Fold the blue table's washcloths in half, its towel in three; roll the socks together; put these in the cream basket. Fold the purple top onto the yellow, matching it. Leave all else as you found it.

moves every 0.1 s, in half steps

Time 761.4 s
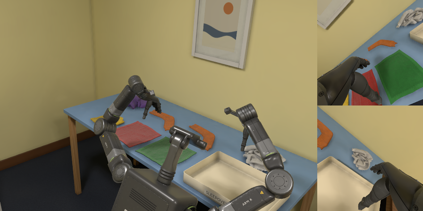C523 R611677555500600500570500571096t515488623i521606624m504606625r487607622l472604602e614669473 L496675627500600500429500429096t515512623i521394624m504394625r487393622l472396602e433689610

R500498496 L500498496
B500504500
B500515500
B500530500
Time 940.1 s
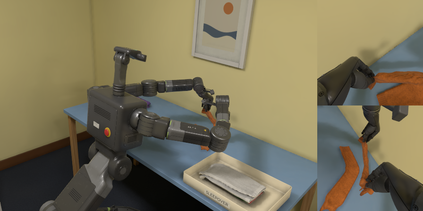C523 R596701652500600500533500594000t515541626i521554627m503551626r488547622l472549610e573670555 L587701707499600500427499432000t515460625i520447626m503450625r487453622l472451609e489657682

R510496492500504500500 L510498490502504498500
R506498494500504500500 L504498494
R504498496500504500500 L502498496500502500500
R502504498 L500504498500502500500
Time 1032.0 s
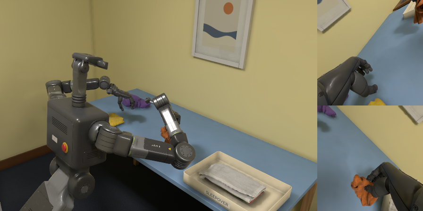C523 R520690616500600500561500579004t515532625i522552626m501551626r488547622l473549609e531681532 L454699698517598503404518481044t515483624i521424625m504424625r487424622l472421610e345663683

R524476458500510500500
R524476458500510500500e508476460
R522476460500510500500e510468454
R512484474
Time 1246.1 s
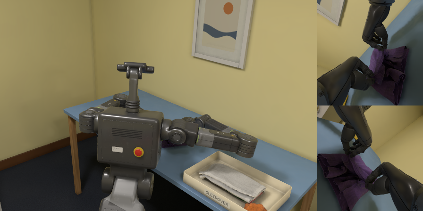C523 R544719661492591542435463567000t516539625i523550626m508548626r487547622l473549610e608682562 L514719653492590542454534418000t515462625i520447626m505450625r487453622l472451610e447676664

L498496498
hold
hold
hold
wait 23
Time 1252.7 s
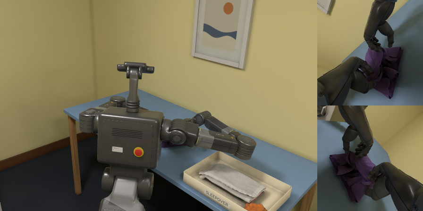C523 R545721655495598521434481573026t515526624i521568625m504568625r488568622l472570609e608687565 L515721649496598521455517412021t515470624i521432625m504435625r487439622l472437609e442680666

R502496468474500494500 L504496468476500494500i500501500e500482502
R504496464476500494500 L506496462476500496500e504476502
R506496464478500494500 L504498460478500496500e506474500
R508496466482500496500 L502494462480500496500t500503500m500498500r500493500l500493500e506470500
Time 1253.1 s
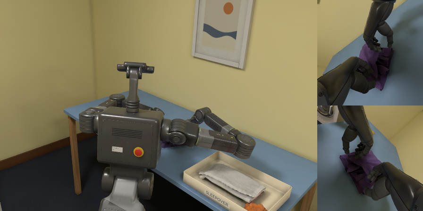C523 R546720648499600505434496575026t515526624i521568625m504568625r488568622l472570609e608686567 L516721642499600504455504411021t515470625i521433625m504435625r487439622l472437609e442676666

R510490468484500498500 L500490464484500496500t500504500i500499500m500497500e506466500
R514480468488500498500 L498480466488500498500e510458498
R514470474490500498500 L496470470492500498500e508448498
R510468480492500498500 L494466476492500498500e502446498
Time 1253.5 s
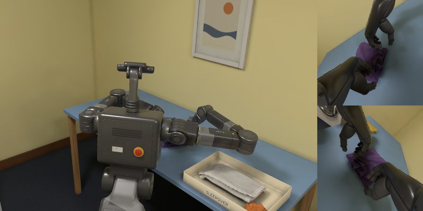C523 R549717642501600496434504575026t515526624i521568625m504568625r488568622l472570609e609677563 L516717635501600496455496411026t515474625i521432625m504432625r487432622l472430609e444667666

R504468490494500498500 L492468484494498498500e498448496
R502466498 L488468490e496452496
R502468504 L486468492500496500500e498452494
R506470508 L486470496500496502500e494448494
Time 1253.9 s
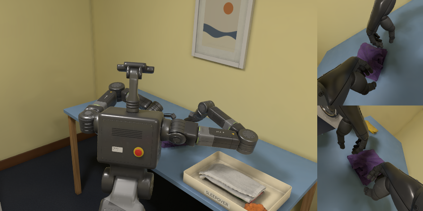C523 R550711641501600493434506575026t515526624i521568625m504568625r488568622l472570609e609678565 L515711632502600493457494410026t515474625i521432625m504432625r487432622l472430609e443657665

R508468514 L486468500500494500500e490438490
R510466518 L484468502500494500500e486440490
R508466522 L480466506e480440488
R510466526 L480466508500496500500e476446490
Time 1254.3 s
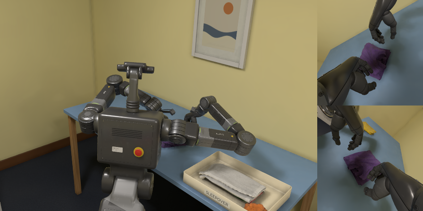C523 R553705644501600493434506575026t515526624i521568625m504568625r488568622l472570609e608684571 L512705633502600493460494409026t515474625i521432625m504432625r487432622l472430609e440646663

R510466532 L478466514500496500500
R510464536 L476466518498494500500
R508470532 L480472518
L488484510500498500500
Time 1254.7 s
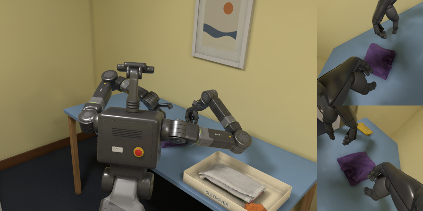C523 R555699651501600493434506575026t515526624i521568625m504568625r488568622l472570609e606689582 L508699636502600492463494407026t515474625i521432625m504432625r487432622l472430609e433640663

hold
hold
R498496498
L498498498
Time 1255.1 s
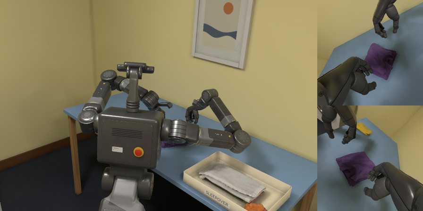C523 R555699651501600493434506575026t515526624i521568625m504568625r488568622l472570609e606689582 L508699637502600493463494407026t515474625i521432625m504432625r487432622l472430609e433640663

hold
hold
hold
B497497501
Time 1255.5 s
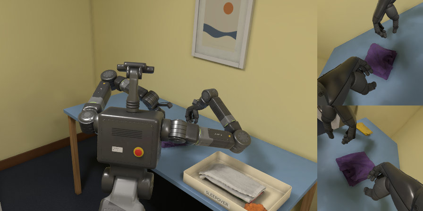C523 R555699652501600493434506575026t515526624i521568625m504568625r488568622l472570609e606689583 L508699637502600493463494407026t515474625i521432625m504432625r487432622l472430609e433640663

B489490503
B478479505
B469469508
B463463510
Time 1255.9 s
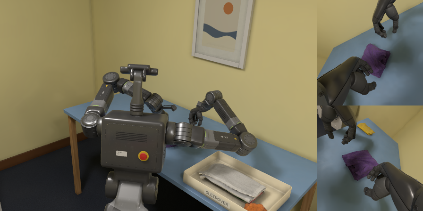C523 R561698641502600493432506573026t515526624i521568625m504568625r488568622l472570609e613688575 L514699625502600493465494407026t515474625i521432625m504432625r487432622l472430609e439640653

B460461510
B463464509
B470470508
B479479506
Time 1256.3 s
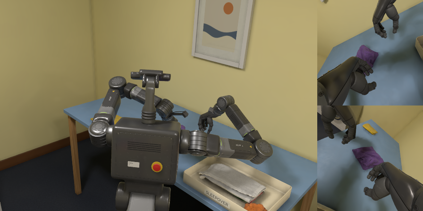C523 R572698626502600493430506572026t515526624i521568625m504568625r488568622l472570609e625689561 L525699609502600493468494406026t515474625i521432625m504432625r487432622l472430609e448640634

B490490503
hold
hold
hold
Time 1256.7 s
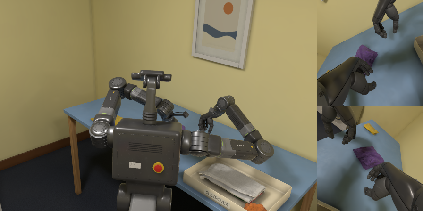C523 R572699626502600493430507571026t515526624i521568625m504568625r488568622l472570609e627689560 L525699609503600493468494406026t515474625i521432625m504432625r487432622l472430609e449640631

hold
hold
hold
hold
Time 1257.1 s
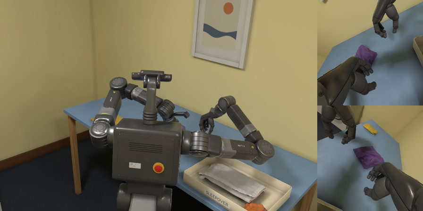C523 R573699625502600493430506571026t515526624i521568625m504568625r488568622l472570609e627689559 L526699608502600493468494406026t515474625i521432625m504432625r487432622l472430609e450640631

hold
hold
R498498498
R496498500t500498500i500502500m500502500r500502500l500502500 L498498498t500501500i500499500m500499500r500499500l500499500
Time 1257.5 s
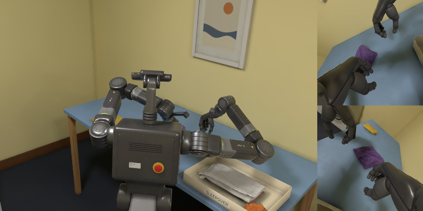C523 R573699626502600493430506571026t515526624i521568625m504568625r488568622l472570609e627689559 L526699608502600493468494406027t515474625i521432625m504432625r487432622l472430609e450640631

R480498518500496500500t500492500i500507500m500507500r500508500l500507500 L494498512502500500500t500507500i500493500m500493500r500493500l500493500
R456498542500492500500t500487500i500513500m500513500r500513500l500511500 L488498528504502500500t500512500i500488500m500488500r500489500l501489500
R440498558502490498500t500488500r500511500 L482500540506502498500t500512500i500488500m500488500r500489500l500488500
R436498560502488498500i500507500r500507500l500507500 L482502542506502498500r500492500l500492500
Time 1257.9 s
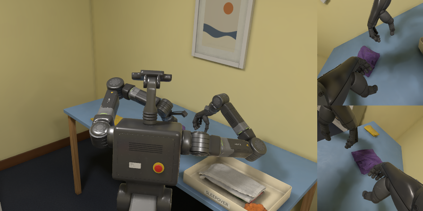C523 R564699634503600493427506568051t515514624i521580625m504580625r488580622l472581609e622693571 L524699614503600495467497406050t515485625i521420625m504420625r487421622l472418609e446641632

R440498556502488498500 L484502538508502498500
R440500554502488498500m500501500 L486502534508502498500
R440500552502488498500 L486502534508504500500
R440502550502488500500 L484504534506504500500
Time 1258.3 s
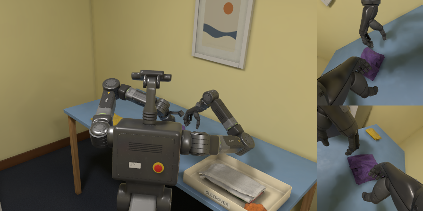C523 R553699645504600494421507561054t515512624i521581625m504581625r488582622l472584610e613695587 L521700622503600500465501406054t515487625i521419625m504419625r487418622l472416609e440642632

R442502548502488500500 L484504532506502498500
R442502546502490500500 L486506530506502498500
R442502544502490500500 L488506528508502498500
R442504542502488498500 L488508526508502498500
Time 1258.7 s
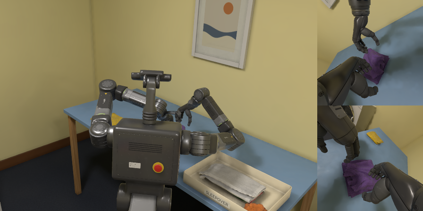C523 R542700655504600495417507555054t515512624i521581625m504581625r488582622l472584610e603695598 L519701628504600505463506407054t515487625i521419625m504419625r487418622l472416609e435644633

R444504540502488498500 L488508524506502498500e480504500
R444506540502488500500 L488510524506502500500
R444506538502488500500 L488508524508502500500
R444506536502490500500 L488510522508502498500
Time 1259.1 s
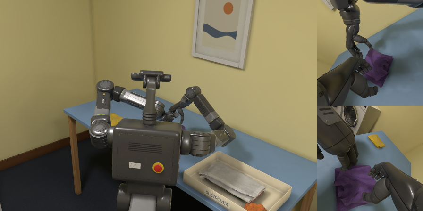C523 R531702663506600496412507547054t515512624i521581625m504581625r488582622l472584610e594694607 L517704634505599509462510408054t515487625i521419625m504419625r487418622l472416609e432645633

R446506534502490498500 L488510518506504498500
R448508534502488498500 L488512518506502498500
R448512534500488498500 L490516518504502500500
R448520530500488496500 L492520516
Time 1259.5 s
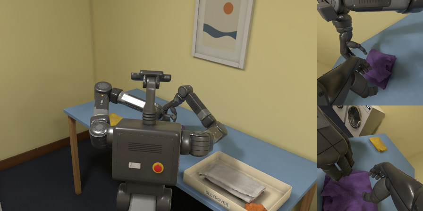C523 R520704670507600496409508540054t515512624i521581625m504581625r488582622l472584610e584693613 L515707638506599512460513409054t515487625i521419625m504419625r487418622l472416609e428648634

R446532528500486494500 L492528516502500500500
R446542526500486494500 L492534514
R446552522498486494500 L494540512
R450554518498486494500 L494544510e496524504
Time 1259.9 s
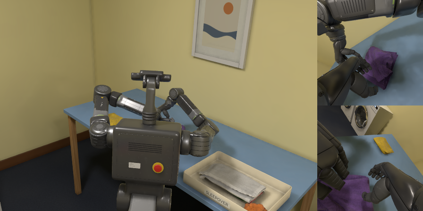C523 R510714676512599496406513531054t515512624i521581625m504581625r488582622l472584610e573693617 L514714641506599513461514409054t515487625i521419625m504419625r487418622l472416609e427653635

R466538512 L496530506
R484516504500496498500 L498512502
hold
hold
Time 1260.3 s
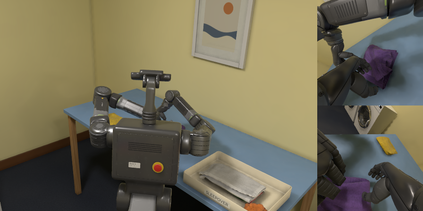C523 R507718677514599496405514528054t515512624i521581625m504581625r488582622l472584610e568693618 L513717642506599513461514409054t515487625i521419625m504419625r487418622l472416609e427655635

hold
hold
hold
R502496498
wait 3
R500512496 L502512498
R498526494 L504526496
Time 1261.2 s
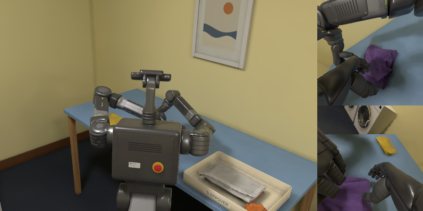C523 R507718677514599496405514528054t515512624i521581625m504581625r488582622l472584610e569693618 L513718642506599513461514409054t515487625i521419625m504419625r487418622l472416609e427655635

R498536494 L506536496
R498534496 L508534498
R498534494 L506534498
R498532494502500502500 L506530498
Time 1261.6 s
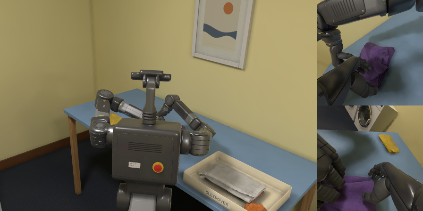C523 R507725676514599496405514528054t515512624i521581625m504581625r488582622l472584610e569697617 L515725642505599513461514409054t515487625i521419625m504419625r487418622l472416609e429661636

R498520496 L504520498
hold
L500498498500502500500
hold
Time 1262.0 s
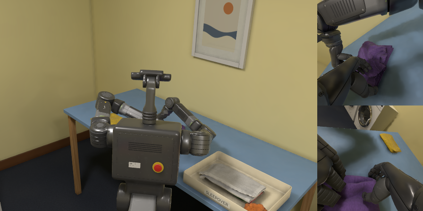C523 R506728676513599497405513528054t515512624i521581625m504581625r488582622l472584610e569699616 L515728642506599513460514409054t515487625i521419625m504419625r487418622l472416609e430663636

L498498498
R500498498
R500500498 L500502498
R500504498 L500506498
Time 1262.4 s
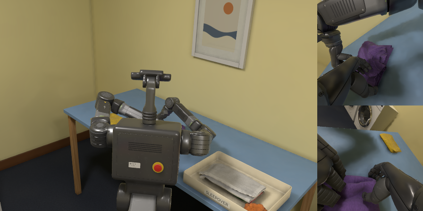C523 R506728676513599497405513528054t515512624i521581625m504581625r488582622l472584610e569699616 L515729642506599513460514409054t515487625i521419625m504419625r487418622l472416609e429663636

R502506498t501501500 L500508500
R502506498 L500506500
R502504498 L500506500
hold
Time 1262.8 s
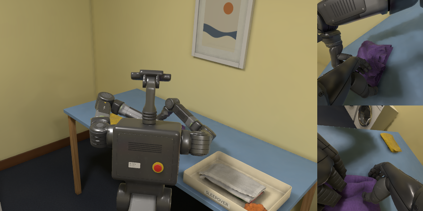C523 R507730676513599497405513528054t515512624i521581625m504581625r488582622l472584610e570700615 L515729642506599513460514410054t514488624i521419625m504419625r487418622l472416609e430664636

R500502498 Lt501500500
hold
Lm501500500
hold
Rt500502500i500498500m500499500r500498500 Lt501498500i500502500m500502500r500502500l500501500
R502502498t500505500i500495500m500495500r500495500l500496500 Lt501495500i500505500m500505500r500505500l500504500
R504502498 L502504500
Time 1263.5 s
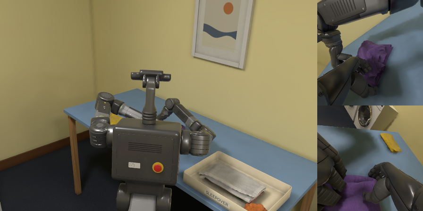C523 R506730676513599497405513528049t515514624i521579625m504579625r488579622l472582610e570700615 L515729642506599512460514409051t515487624i521421625m504421625r487421622l472419609e429664636

Rt500505500i500495500m500495500r500495500 L502504502i500505500m500505500r500505500l500504500
R506502496t500504500i500495500m500495500r500495500l500497500 L502504504t500495500i500505500m500505500r500506500l500504500
Rt500504500i500495500m500495500r500495500l500496500 Lm500505500r500506500l500504500
R506504496t500504500i500495500m500495500r500495500 L502504502t500495500i500504500m500505500r500506500l500504500
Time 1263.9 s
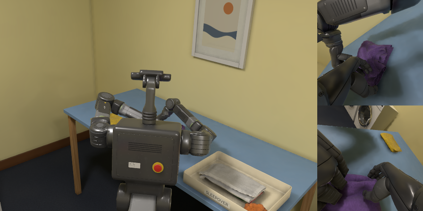C523 R507730675513599497405513528041t515517624i521573625m504573625r488573622l472577610e570700615 L516730642506599512460514409044t515485624i521426625m504425625r487428622l472423609e430664637

Rt500504500i500495500m500495500r500495500l500496500 L502504502t500495500i500505500m500505500r500506500l500504500
R506504498t500505500i500495500m500495500r500495500l500496500 L502504502t500495500m500505500r500506500l500505500
R506504498t500505500i500495500m500495500r500495500 L500504502t500495500i500505500m500506500r500506500l500505500
R506504496t500505500i500495500m500495500r500495500l500496500 L500504502t500495500i500505500m500506500r500506500l501505500
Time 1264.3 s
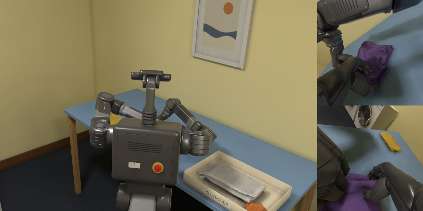C523 R508730675513599497405513528032t515520625i521568625m504567625r488567622l472573610e571701615 L516730643506599513460514409036t515481624i521430625m504430626r487435622l472429609e430664637

R504506496t500506500i500495500m500495500r500494500l500495500 L500504502t500495500i500505500m500506500r500506500l501505500
R504506496t500506500i500495500m500495500r500494500l500495500 L500504500t500495500i500505500m500506499r500506500l500505500
R504504498t500506500i500495500m500495500r500494500l500494500 L500504500t500495500i500506500m500506499r500506500l500505500
R506506498t500507500i500495500m500495500r500494500l500494500 L502506500t500494500i500506500m500506500r500506499l500506500
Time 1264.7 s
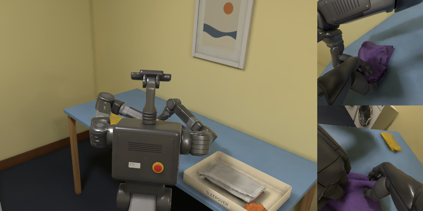C523 R509730675513599497405513528023t515523625i521562625m504561626r488560622l472566610e571701615 L516730644506599513460515410026t515476625i521435626m504434626r487443622l472435609e430664637

Rt500508500i500495500m500495500r500494500l501494500 Lt500494500i500507500m500506500r500506499l500506500
R504506496t499506499i500495500m500494500r500494500l501494500 L500506500t500494500i500507500m500500499r500506500l500506500
R504506496t499503499i500494500m500494500r500494499l500494500 L500506500t500494500i500508499r500505500l500506500
R504506498i500494500m500494500r500494499l500494500 L500506500t500493500i500509499r500505500l500506500
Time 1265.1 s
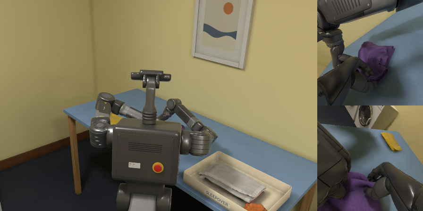C523 R509730675513599497405514528015t515526625i521556626m504555626r488553622l472559610e572701614 L517730645506599514460515410018t515470625i521440627m504435624r487450622l472443610e430664637

Ri500494499m500494499r500494499l500494500 Lt500493500i500505499m500499501r500504500l500506500
Ri500493499m500493499r500495500l500494500 L500506498t500493500l500506500
Ri500494499m500494499l500494499 Lt500492499l500505500
Ri500495499l500495499 Lt500491499
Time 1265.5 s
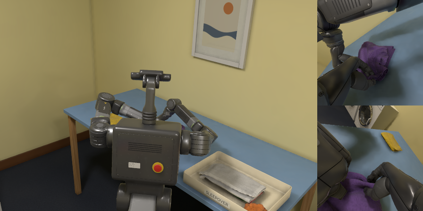C523 R509730675513599497405513528010t515525625i522550626m504549626r487548622l472551609e572701614 L517730645506599514460515410012t516465625i521440627m504435625r487453622l472450610e430664637

R504506498t501513497i499495498m500497498 Lt499491499
Rt502525493i498490495m500494496 Lt499491499
Rt504535487i498485493m501491495 Lt500492498i500508498m500501500r501493500l500494500
Rt504535487m501491495 Lt502481492i499514495m500505498
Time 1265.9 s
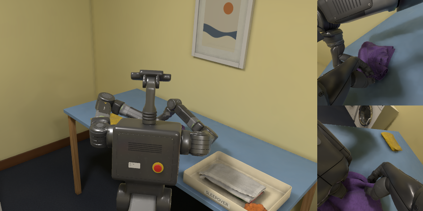C523 R510730675513599497405514528005t514529624i520549625m505549626r487548622l472549609e572701614 L517730645506599514460515410008t515461626i521441627m504435625r487450622l472448610e430664637

R500506500i499485493 Lt503471486i499520492m500508497r500495500
Rt504534487i499484493m499490495 Lt504468483i498522491m501509497
Rt504534486i498483492m500489494 Lt504471485
R500502500t504535486m501488494 L498502498
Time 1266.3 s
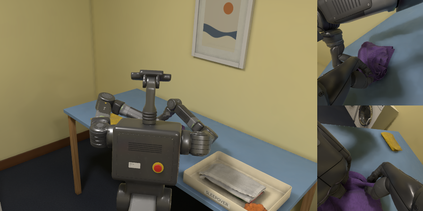C523 R510730675513599497405513528005t515529625i522548625m506550626r487549622l472549609e572701614 L517730645506599513460515410001t512456623i516441626m504439624r487447622l472445610e430664637

R502490500500500502500i498483492 L498490500496498502500
R502476498500500504500 L498476500494498502500
R504464498t504536485i497482491 L502466500494500504500
R504460498502500504500 L504462500496500504500
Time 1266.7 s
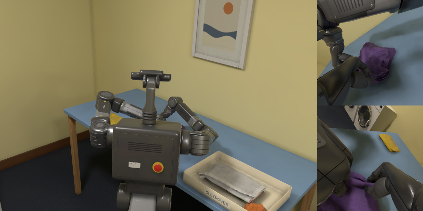C523 R510726675511599497405512528004t514530625i521548625m502549626r487548622l472549609e573700615 L517725645504599510460511409001t512456623i517441626m504439624r487447622l472445610e430662636

R506460498502500504500 L508462498496500502500
R510462500500500504500 L508462500496500500500
R512464500500500504500 L510464502496500502500
R512464502500500504500 L512464502496500502500e508476498
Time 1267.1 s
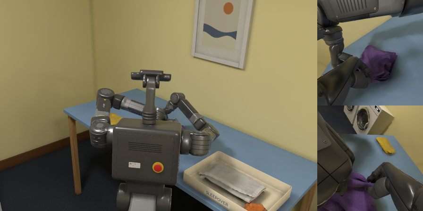C523 R512718675508600497404509528004t514530625i521549625m502549626r487548622l472549609e574697615 L519718645503600507460508409001t512456623i517441626m504439624r487447622l472445610e431658636

R514464502502500504500 L516464502e516472496
R514468500 L514468502498500500500e510482498
R508480498m503489494 L508478500e506490498
R502492498
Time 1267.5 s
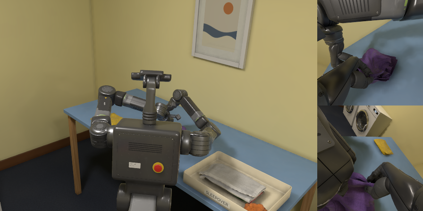C523 R514714676507600498404507528004t514530625i521549625m502549626r487548622l472549609e576695616 L521713646503600506460506408001t512456623i517441626m504439624r487447622l472445610e433654635

hold
L500500498
hold
hold
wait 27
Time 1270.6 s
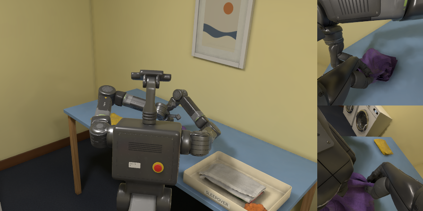C523 R514714676507600498404507528004t514530625i521549625m502549626r487548622l472549609e575695616 L521713646503600506460506408001t512456623i517441626m504439624r487447622l472445610e433654635

hold
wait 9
R508482500500500502500 L506482498498500502500
R514466502 L514468498
R520456504502500504500 L522458500
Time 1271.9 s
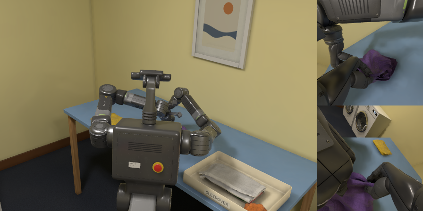C523 R516710676506600498404506528004t514530625i521549625m502549626r487548622l472549609e576693616 L523710646502600505460505408001t512456623i517441626m504439624r487447622l472445610e434652635

R520460504 L524460500498500500500
R524462504502500502500 L524462500
R524462504502500502500 L524462502498500502500
R524464504 L526466502498500502500
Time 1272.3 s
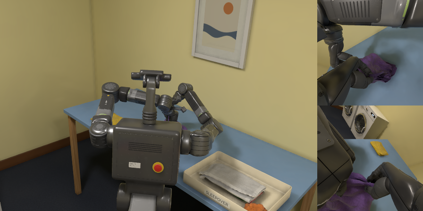C523 R521703677504600499404504528004t514530625i521549625m502549626r487548622l472549609e578690616 L528702647501600504460504408001t512456623i517441626m504439624r487447622l472445610e438649634

R526466504500500504500 L528466502
R532468504 L530470502498500500500
R534470504502500502500 L534470504496500500500e532486494
R534472506502500502500 L534472506e536484492
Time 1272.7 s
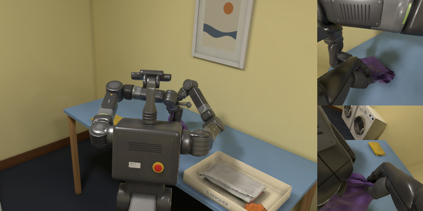C523 R527697679502600499404502528004t514530625i521549625m502549626r487548622l472549609e580686616 L535697648501600501460501408001t512456623i517441626m504439624r487447622l472445610e444646633

R534472506 L534472506498500500500
R532470504500500502500 L532472504498502500500
R530468504 L530470504
R528466504502500502500 L528466504500500500500
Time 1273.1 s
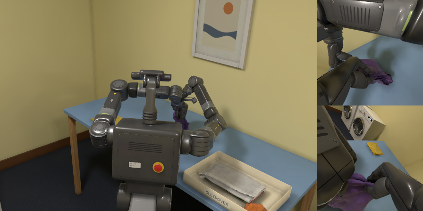C523 R534691680500600499404500528004t514530625i521549625m502549626r487548622l472549609e582683616 L541691649500600500460500409001t512456623i517441626m504439624r487447622l472445610e451644632

R526464504 L526464504
R524462504 L524462504
R520460502 L520460502500500500500
R516460502 L516458500
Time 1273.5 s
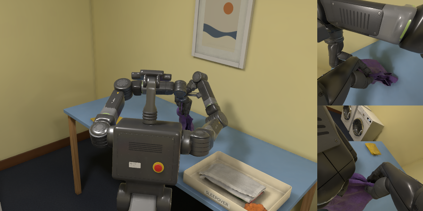C523 R539684681499600500404499528004t514530625i521549625m502549626r487548622l472549609e583678616 L546684650500600500460500408001t512456623i517441626m504439624r487447622l472445610e456641630

R512456500 L512458500
R508456500 L508458500
R504454500 L506456500
R502454500 L502454500e508474486
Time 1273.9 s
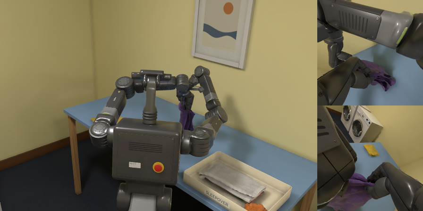C523 R541676681499600500404499528004t514530625i521549625m502549626r487548622l472549609e582672617 L548676651500600500460500408001t512456623i517441626m504439624r487447622l472445610e459638628

R500458498 L500456498e506470484
R500470498 L500470498e504478488
hold
R498496498
